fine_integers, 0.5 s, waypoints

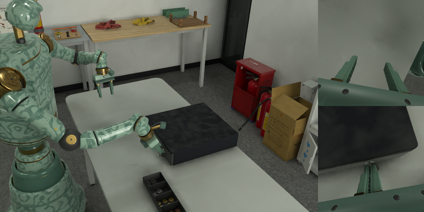R 663 -157 800, 45 17 -87, 36 -93 0, 1. L 379 236 899, 10 -17 -98, -86 -51 1, 60. Base. Camera 608 -1280 1713, 4 86 -51, 100 -5 0
66283,-15733,79991,-29059,-5429,-7527,121,37856,23562,89873,26295,-14997,2571,6031,0,0,0

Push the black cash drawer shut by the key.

66129,-16057,80022,-29029,-5313,-7847,0,38015,23551,89799,26294,-14987,2525,6031,45,7,11
